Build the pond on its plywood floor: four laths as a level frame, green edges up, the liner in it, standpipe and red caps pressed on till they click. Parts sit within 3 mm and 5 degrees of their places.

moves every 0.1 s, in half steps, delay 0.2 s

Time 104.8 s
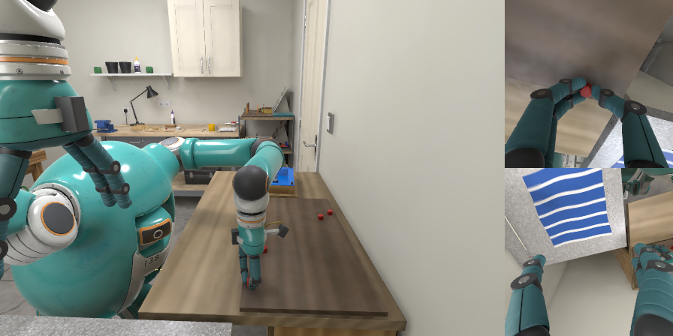C518 R451537315500600499524501597126t500425646i512574647m488574647e382505308 L500608377500600500522500402005t500511644i512488645m488489645e510552451

L507434524
L513428547
L520442573501500499500
L524466592503500500500
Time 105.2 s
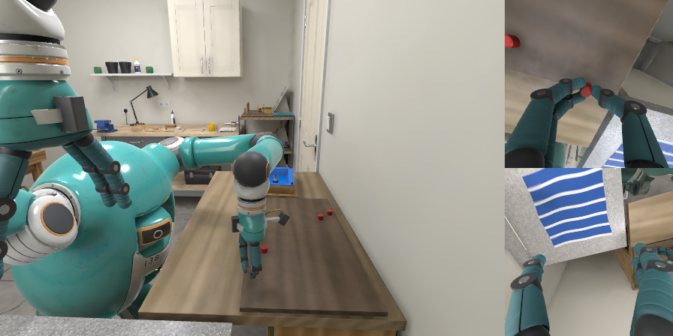C518 R451537315500600499524501597126t500425646i512574647m488574647e382505308 L501597381500600500522500402005t500511644i512488645m488489645e511545456

L526486602
L526496602
L526500602e495498599
L527500600503500500500e488496598
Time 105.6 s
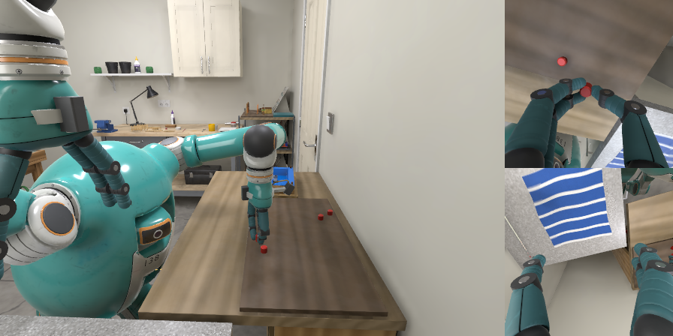C518 R451537315500600500524501597126t500425646i512574647m488574647e382505308 L506590400500600501522501402005t500511644i512488645m488489645e512544476

L526500602
L526500602
L527502603503500503500
L527500600
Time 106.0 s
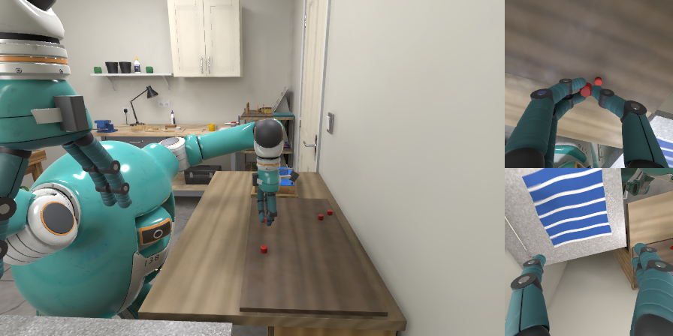C518 R451537315500600500524501597126t500425646i512574647m488574647e382505307 L513590425500600501522501402005t500511644i512488645m488489645e509544498

L527500600503500500500
L527500600
L526500602503500500500e449492574
L526502602e445490570
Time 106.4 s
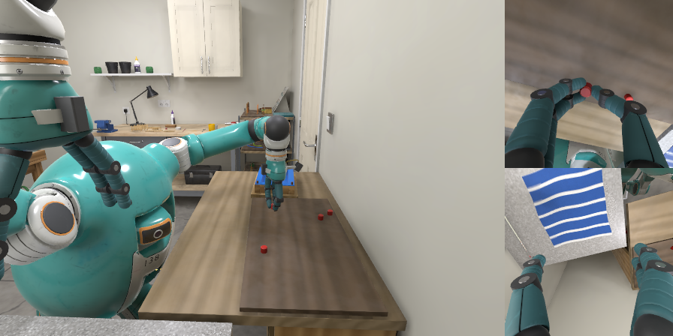C518 R451537315500600500524501597126t500425646i512574647m488574647e382505307 L518590444499600503522503402005t500511644i512488645m488489645e500545516

L527500600
L527500603
L526500602503500500500
L526500602
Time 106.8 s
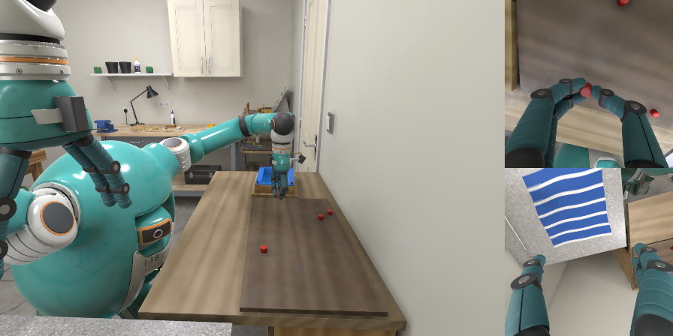C518 R451537315500600500524501597126t500425646i512574647m488574647e382505307 L525590469499600503522503402005t500511644i512488645m488489645e488543531

L527500600t500483492i500517493m500516493
L527500600503500500500
L526502596
L523502588
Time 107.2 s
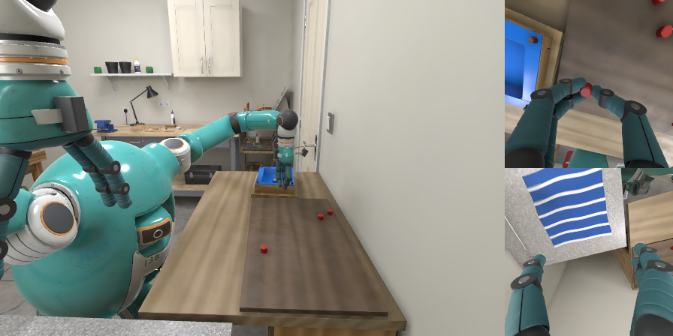C518 R451537315500600499524501597126t500425646i512574647m488574647e382505307 L530590488499600504522504402005t500511644i512488645m488489645e477542539

L517504562i500515493m500514493
L512504540
L506504520t500483492i500514494m500514494
hold
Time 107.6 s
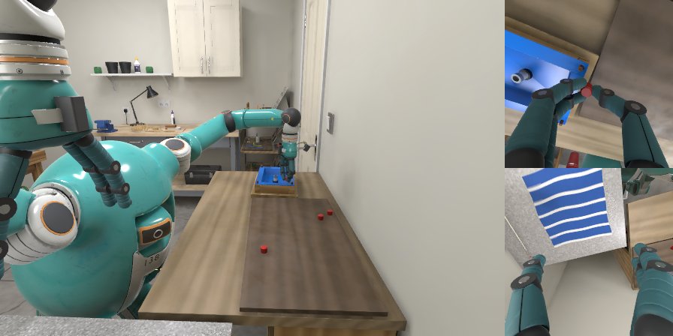C518 R451537315500600499524501597126t500425646i512574647m488574647e382505308 L535591505498600505522505402005t500511644i512489645m488489645e473541542

hold
hold
hold
L503500500t500484492i500513494m500513494
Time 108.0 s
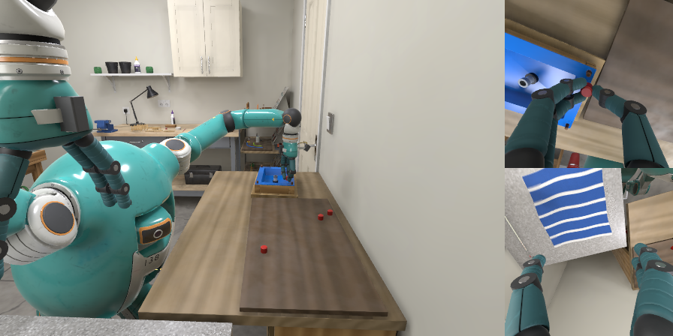C518 R451537315500600499524501597126t500425646i512574647m488574647e382505308 L535591506499600505522505403005t500512644i512489645m488489645e472541542

L507502501501500501500
L510502501
L510502501
L508502500501500499500
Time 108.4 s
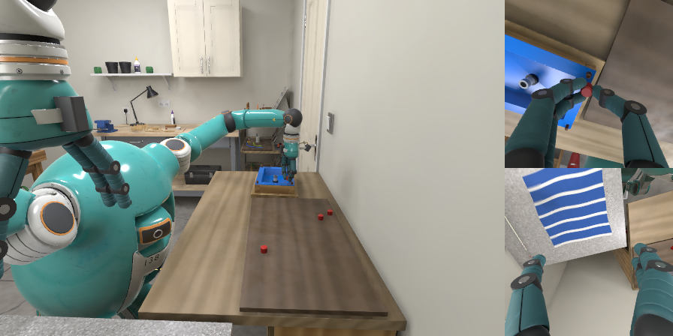C518 R451537315500600499524501597126t500425646i512574647m488574647e382505308 L536592506498600506522506403005t500512644i512489645m488489645e474541541

L508502503
L510502501
L510504501501500501500
L507504501
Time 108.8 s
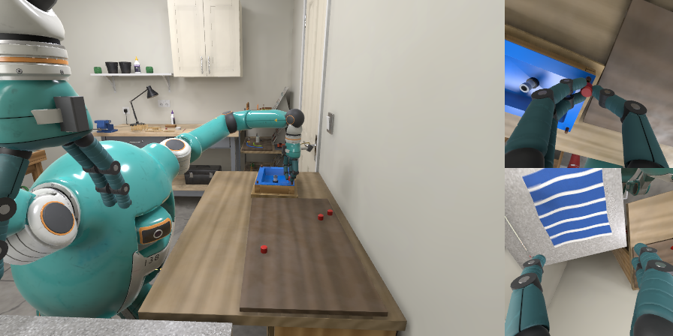C518 R451537315500600499524501597126t500425646i512574647m488574647e382505308 L538592507498600507522507403005t500512644i512489645m488489645e475542541

L504506501
L503508500
L501510501
L500512500
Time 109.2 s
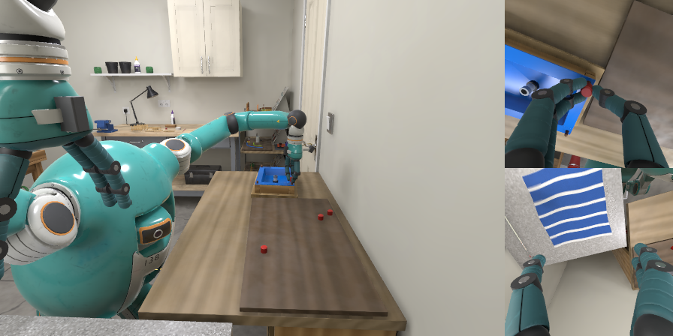C518 R451537315500600499524501597126t500425646i512574647m488574647e382505308 L539594507498600507522507403005t500512644i512489645m488489645e476543540

L500512500
L500508500
hold
hold
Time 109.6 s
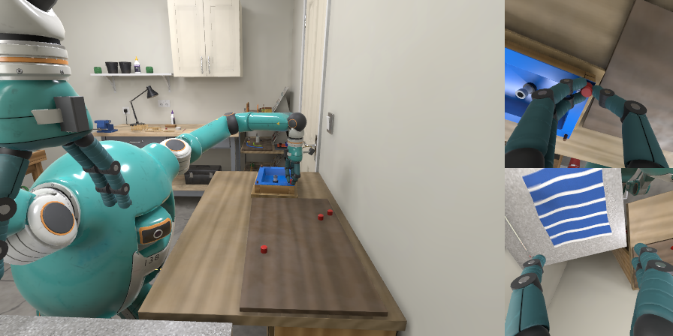C518 R451537315500600499524501597126t500425646i512574647m488574647e382505308 L539596507498600507522507403005t500512644i512489645m488489645e476543540

hold
Lt500492496i500507497m500507497
Lt500501500i500501500m500501500
Lt500501500i500499500m500499500
Lt500502500i500497500m500497500
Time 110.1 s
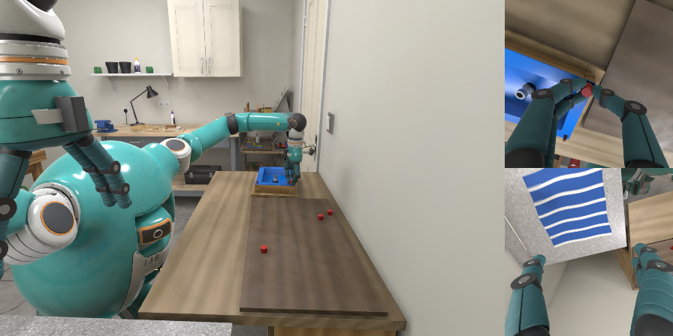C518 R451537315500600499524501597126t500425646i512574647m488574647e382505308 L539596507498600507522507403007t500513644i512488646m488489645e476543540

Lt500503500i500496500m500496500
Lt500505500i500495500m500494500
Lt500505500i500495500m500493500
Lt500504501m500495501
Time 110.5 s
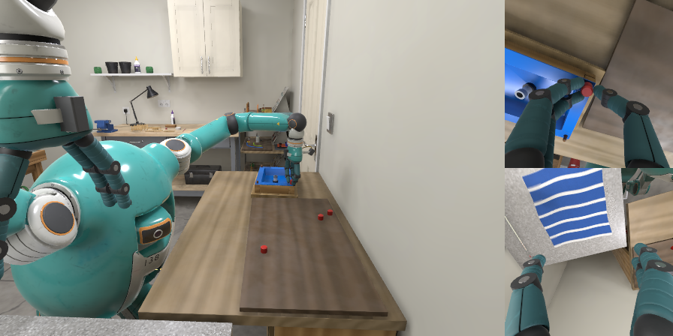C518 R451537315500600499524501597126t500425646i512574647m488574647e382505308 L539596507498600507522507403015t500517645i512484646m488485646e476543540

Li500498501
hold
L500490500t500501500
L500472500
L497468511497500500500
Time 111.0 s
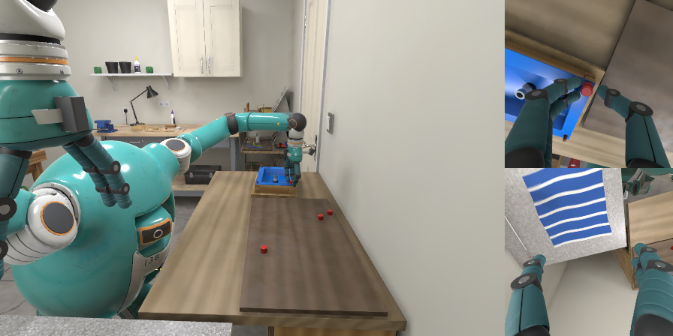C518 R451537315500600499524501597126t500425646i512574647m488574647e382505308 L539596507498600507522507403023t500521646i512480647m488480646e476543540

L493480527493500499500
L492496534492500497500
L493508527493498499500
L497516517496498499500
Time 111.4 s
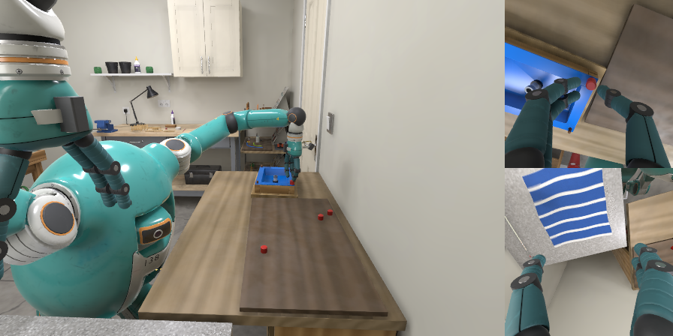C518 R451537315500600499524501597126t500425646i512574647m488574647e382505308 L538591511499600503522503402024t500521645i512480647m488480647e472541542

L500520506
L500520503
hold
L501518504
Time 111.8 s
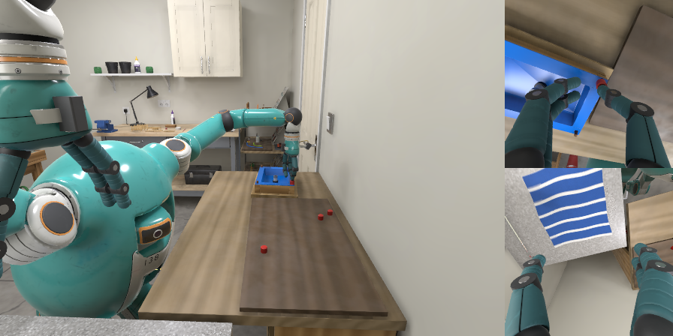C518 R451537315500600500524501597126t500425646i512574647m488574647e382505308 L538592513500600500522500403023t500520644i512480647m488480647e470541543

Lt500502502
hold
L501510504t500507502i500496500m500496500
L501500504t500508502
L499490493t500508502m500497500
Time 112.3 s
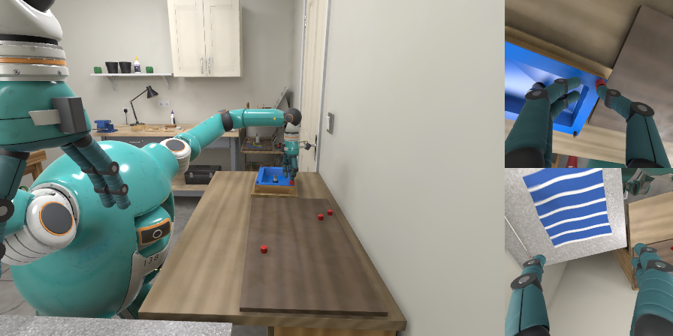C518 R451537315500600500524501597126t500425646i512574647m488574647e382505307 L538592513500600499522499403023t500520645i512480647m488480647e470541543

L494480472t500507502
L486480443t500501500
L476488417t500498499e521498487
L471494401t500497499e528498483
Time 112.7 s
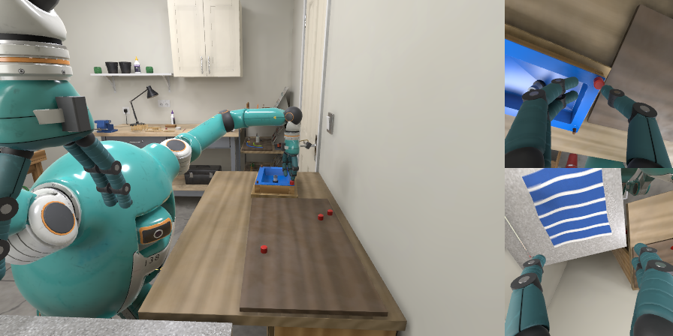C518 R451537315500600499524501597126t500425646i512574647m488574647e382505308 L536589507500600501523501403035t500528647i512477647m488476647e472541542

L471498398e535502479
L471500395e541508476
L471502395e549510467
L473500397e552508462
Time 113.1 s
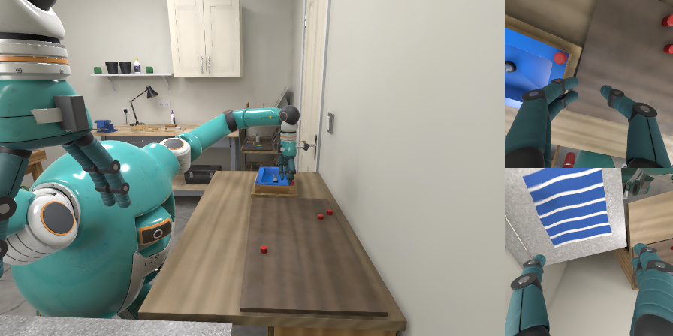C518 R451537315500600499524501597126t500425646i512574647m488574647e382505308 L530588485500600501523501403032t500526646i512476647m488476647e479541538

L473500397e555504453
L471500395
L470500397
L470500397
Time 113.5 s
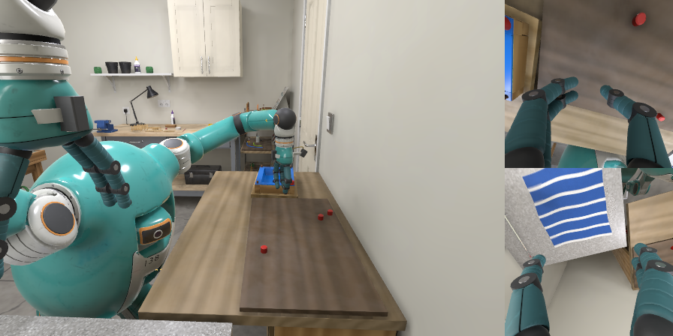C518 R451537315500600499524501597126t500425646i512574647m488574647e383505308 L524588465500600501523501403032t500526646i512476647m488476647e491542528

L473502397
L473502397
L473500397e545496415
L473502397497500500500e538494414
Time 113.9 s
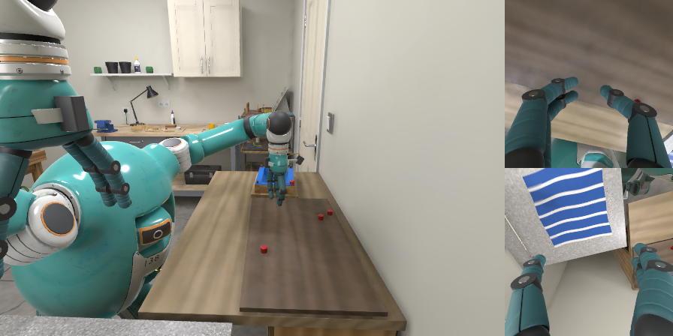C518 R451537315500600499524501597126t500425646i512574647m488574647e382505308 L518588443500600502523502403032t500526646i512476647m488476647e503544511

L471504395
L473514403
L476526411
L483534435
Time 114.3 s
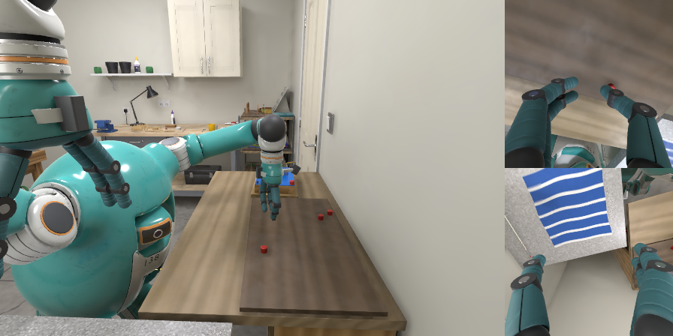C518 R451537315500600499524501597126t500425646i512574647m488574647e382505308 L512589421500600501522501403032t500526646i512476647m488476647e510543492

L491536469
L499530493
hold
hold
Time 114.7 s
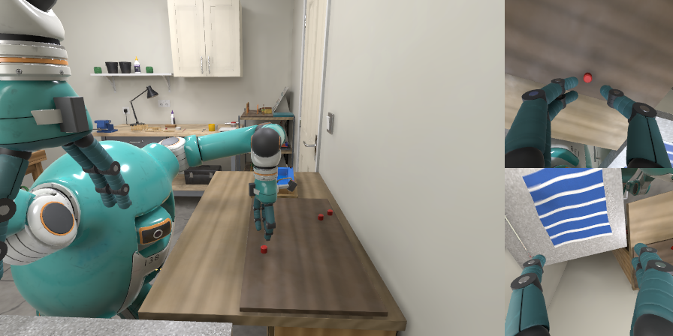C518 R451537315500600499524501597126t500425646i512574647m488574647e382505308 L509597410500600501523501403032t500526646i512476647m488476647e512547483

hold
hold
hold
L497516500
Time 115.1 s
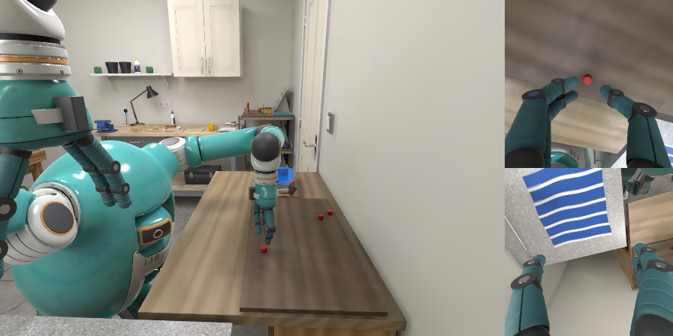C518 R451537315500600499524501597126t500425646i512574647m488574647e382505308 L509597410500600500522500403032t500526646i512476647m488476647e512547484

L497532500500502500500
L497540500
L500536500
L500532500
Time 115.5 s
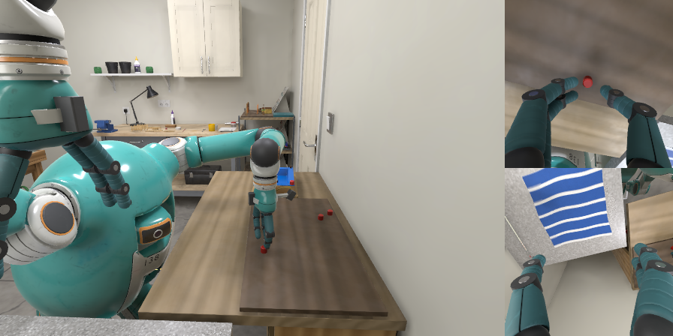C518 R451537315500600499524501597126t500425646i512574647m488574647e382505308 L508603410500600500522500402032t500526646i512476647m488476647e513550484

L500526500
L500514500
L500504500
Lt500495500i500504500m500504500
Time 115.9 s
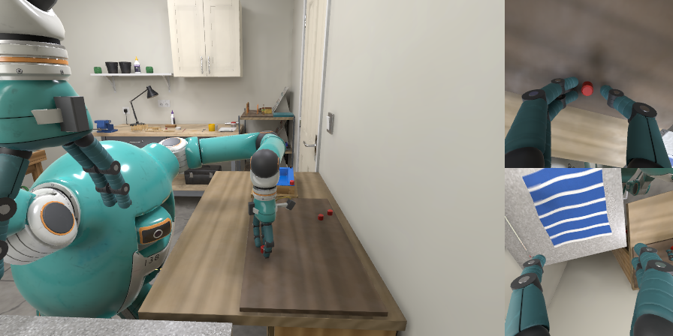C518 R451537315500600499524501597126t500425646i512574647m488574647e382505308 L508608410500600500521500402032t500525646i512476647m488476647e513553484

Lt500487500i500512500m500512500
Li500512500
Lt500495498i500504499m500504499
Lt500486494i500511496m500511496
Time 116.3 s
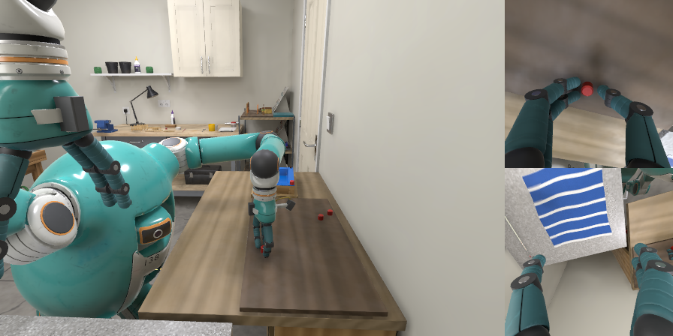C518 R451537315500600499524501597126t500425646i512574647m488574647e382505308 L508608410500600500522500402015t500516646i512484647m488484647e513553484

Lt500479490i500517493m500516493
Lt500478490i500518493m500518493
Lt500481491i500518493
hold
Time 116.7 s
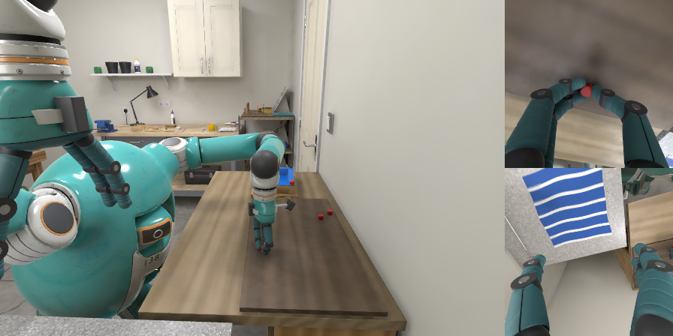C518 R451537315500600499524501597126t500425646i512574647m488574647e382505308 L508608410500600500522500402005t500511644i512488646m488488645e513553484

Li500516493
Lt500483492m500514494
L500496500t500484492i500514493m500513494
L500476500t500485493i500514494m500513495
L500452503
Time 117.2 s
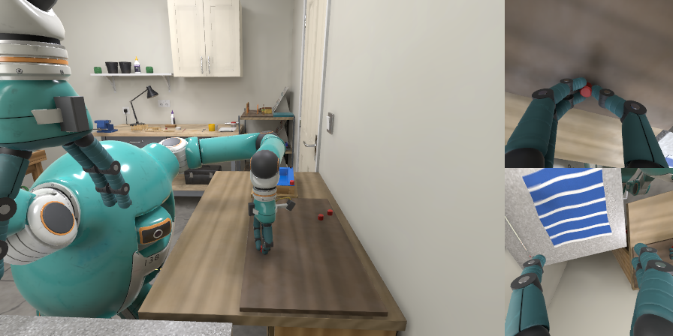C518 R451537315500600499524501597126t500425646i512574647m488574647e382505308 L508608410500600500522500402005t500511644i512488646m488489645e513553484

L497434525i500513494m500512495
L495426551t500485493e485454547
L493442578501500501500
L492466596t500486493i500512495
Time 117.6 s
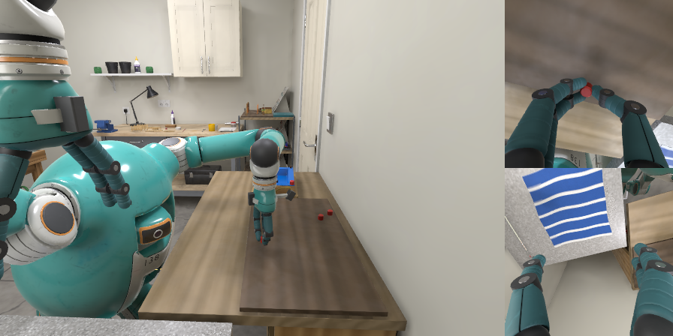C518 R451537315500600499524501597126t500425646i512574647m488574647e382505308 L508597413500600500522500402005t500511644i512488646m488489646e511546489

L492486605504500501500
L492496608t500486494
L491500603
L491500606
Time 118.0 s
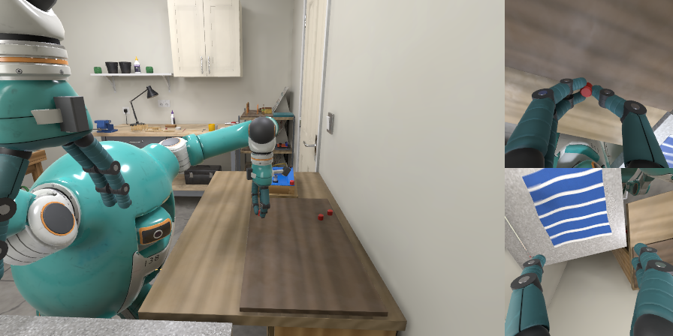C518 R451537315500600500524501597126t500425646i512574647m488574647e382505308 L506590437500600502522502402006t500511644i512488646m488489646e504543509

L491500606e423484592
L491500606504500501500m500511495
L491500606
L489502605
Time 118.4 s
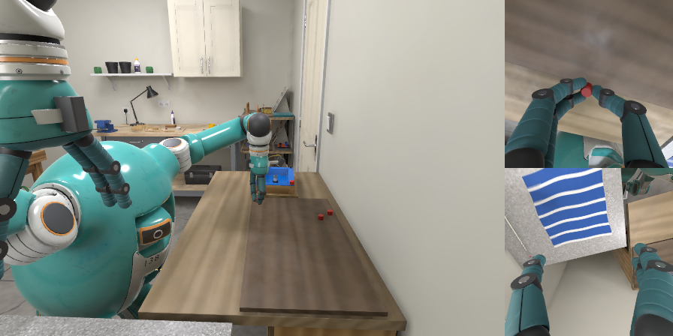C518 R451537315500600500524501597126t500425646i512574647m488574647e382505308 L504590457500600502522502402006t500512644i512489646m488489646e487541530

L491500606501500501500t500487494i500511496m500510496
L492498605504500501500
L492498605
L491500603
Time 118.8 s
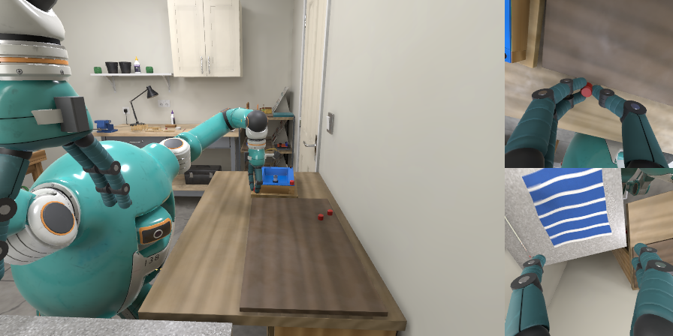C518 R451537315500600500524501597126t500425646i512574647m488574647e382505307 L502590483499600504522504402006t500512644i512488646m488489646e465537544

L491500600e404482517
L493500592503500500500
L495504568
L497506542
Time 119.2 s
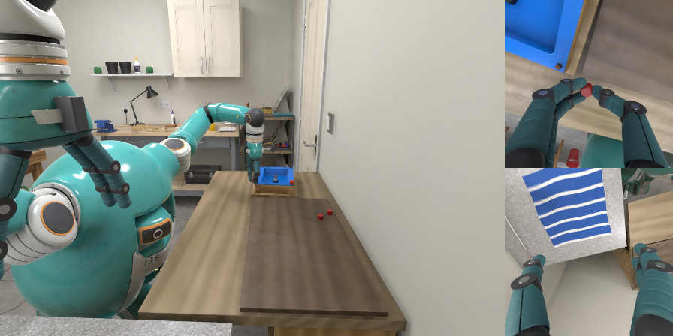C518 R451537315500600500524501597126t500425646i512574647m488574647e382505307 L501590504498600505522505403006t500512644i512488646m488489646e444532549

L500502520
L500500506t500488494m500509496
hold
hold
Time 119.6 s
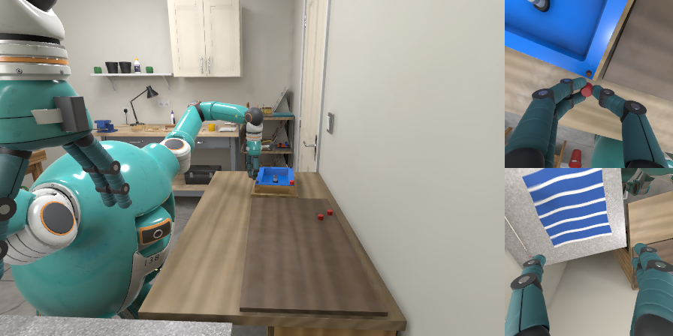C518 R451537315500600499524501597126t500425646i512574647m488574647e382505308 L500591510498600505522505403006t500512644i512488646m488489646e439531549

hold
L503502500t500487494i500512495m500511496
L507504501501500501500
L510504501
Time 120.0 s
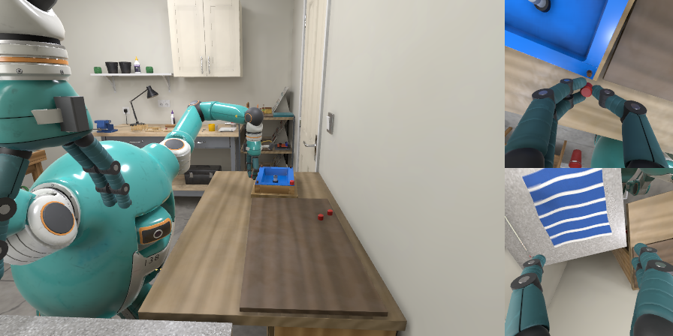C518 R451537315500600499524501597126t500425646i512574647m488574647e382505308 L500591510498600505522506403006t500512644i512488646m488489646e440531549

L510504501501500499500
L510504501501500499500
L510504501
L510504501
